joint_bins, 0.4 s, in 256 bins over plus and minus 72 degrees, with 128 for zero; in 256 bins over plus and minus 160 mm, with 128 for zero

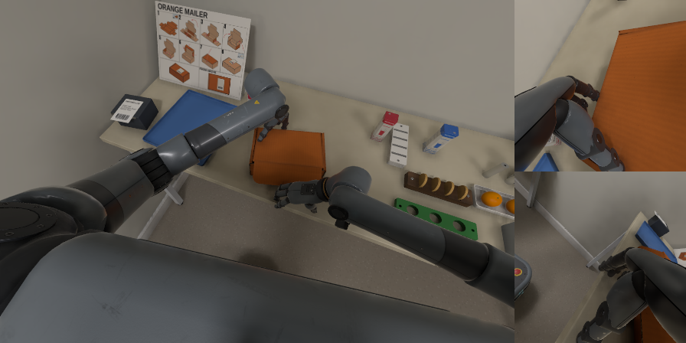R joints 22 55 -63 123 55 -46 -27, 378 -56 26, 6 -1 -100, 3 100 -1, 96, tips 16 -13 122, 29 105 124, 6 107 124, -18 106 121. L joints 39 23 -42 83 36 -75 11, 613 66 84, -19 17 -97, -80 55 26, 67, tips 17 13 122, 28 -98 125, 6 -44 75, -13 -40 66. Torso joints 733. Base. Camera 115 14 671, 49 10 -87, 21 -98 0

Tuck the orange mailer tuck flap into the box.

128 128 128 128 128 128 128 255 128 128 128 128 128 128 128 128 128 128 129 128 128 128 128 128 128 128 128 168 128 128 128 128 130 129 128 128 128 128 128 128 128 128 128 128
